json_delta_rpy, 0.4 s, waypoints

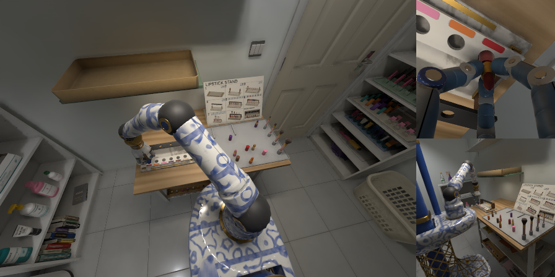R 443 399 72, 2 5 -100, 0 100 5, 10, tips 0 -11 146, 13 8 146, -11 7 146. Base. Head -11 54. Camera 12 137 771, 58 -12 -80, -20 -98 0

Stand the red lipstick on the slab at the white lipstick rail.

{"arm": {"position": {"x": 0.1, "y": 0.1, "z": -9.2}, "grip": 0.00, "thumb": {"thumb_x": 0.0, "thumb_y": 8.5, "thumb_z": -4.3}, "index": {"index_x": -13.0, "index_y": -5.6, "index_z": -6.2}, "middle": {"middle_x": 12.8, "middle_y": -6.5, "middle_z": -7.0}}, "base": {"forward": 0.0, "left": 0.1, "turn_left": 0.0}, "head": {"pan": 0.1, "tilt": 0.0}}
